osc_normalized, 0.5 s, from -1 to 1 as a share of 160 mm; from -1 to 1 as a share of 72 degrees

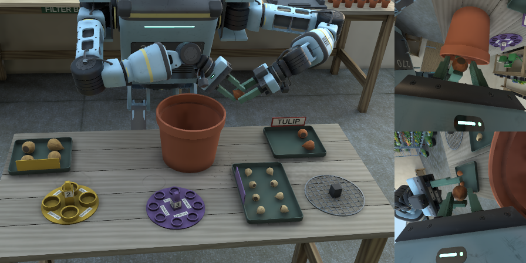R 389 203 985, 16 78 -61, 1 -61 -79, 33. L 392 215 978, 1 -82 -57, 100 1 1, 47. Base. Camera 1711 -147 1780, -81 14 -58, 13 99 5

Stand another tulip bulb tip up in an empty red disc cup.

[0.002, -0.122, 0.043, -0.013, 0.011, -0.007, 0.45, 0.007, 0.175, 0.068, 0.014, -0.003, 0.000, 0.15, 0.000, 0.000, 0.000]
